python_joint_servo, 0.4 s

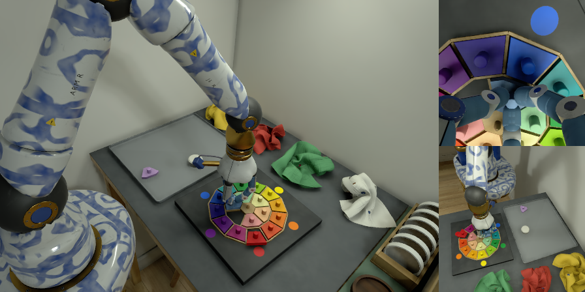R joints 11 26 -20 119 14 37 -45, 410 -187 42, 0 -1 -100, 100 7 0, 7, tips 0 -12 146, 10 5 146, -10 6 146. Torso joints 483. Base. Camera -47 -406 611, 67 40 -62, 55 -83 6
arm.servo_j([0.185, 0.460, -0.357, 2.072, 0.251, 0.648, -0.781])
arm.gripper.move(0.007)
arm.move_thumb(0.000, -0.012, 0.146)
arm.move_index(0.010, 0.005, 0.146)
arm.move_middle(-0.010, 0.006, 0.146)
torso.move(0.483)
base.move(0.000, 0.000, 0.000)

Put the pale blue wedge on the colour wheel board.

arm.servo_j([0.169, 0.473, -0.376, 2.073, 0.277, 0.640, -0.802])
arm.gripper.move(0.000)
arm.move_thumb(0.000, -0.004, 0.143)
arm.move_index(0.000, -0.001, 0.140)
arm.move_middle(0.001, -0.001, 0.140)
